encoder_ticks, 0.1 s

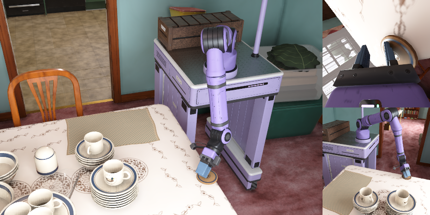R joints 36 65 12 105 36 -47 -109, 817 -430 37, 45 -63 -63, -36 51 -78, 38. Camera 1862 -991 1133, -79 28 -55, 32 95 2
2454,2783,2189,3247,2457,1508,803,38

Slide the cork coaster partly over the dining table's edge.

2447,2781,2196,3259,2466,1505,808,41
